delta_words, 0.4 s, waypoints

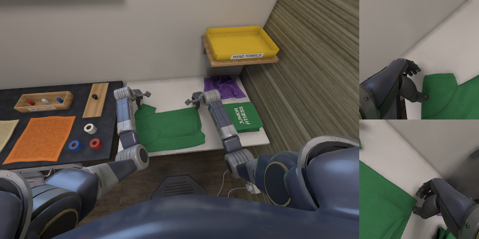R 103 674 490, 0 100 0, -24 0 97, 29, tips 15 25 124, 21 69 126, 4 69 125, -13 70 121, -28 72 110. L -253 668 508, 0 100 -1, 10 -1 -100, 68, tips 15 -5 125, 21 -88 126, 4 -88 125, -13 -89 122, -28 -90 109. Base. Head -6 60. Camera 1536, 0 87 50, 100 0 0

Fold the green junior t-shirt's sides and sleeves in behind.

R left 2 away 2 cw 3 close 1t500500500i500500500m500500500r500500500l500500500 L right 2 down 2 away 12 tipaway 0 open 1t500500500i500500500m500499500r500500500l500500500 B500500500
